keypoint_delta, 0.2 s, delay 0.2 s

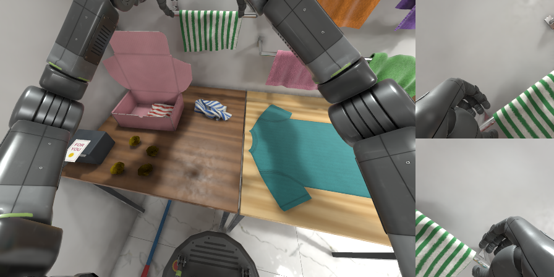R 98 95 583, 5 71 70, 5 -71 71, 29, tips 15 25 125, 21 69 125, 4 69 125, -13 70 121, -27 71 109. L -115 95 626, 23 71 67, -23 71 -67, 34, tips 15 -21 125, 21 -71 125, 4 -70 125, -13 -70 122, -27 -74 109. Base. Head 8 42. Camera 1255, -2 79 62, 100 2 0

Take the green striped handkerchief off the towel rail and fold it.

R498508542502497502502503496t500501500i500500500m500500500r500500500l500500500 L516508538500495505496503497t500497499i500502500m500501500r500501500l500502500 B500500500
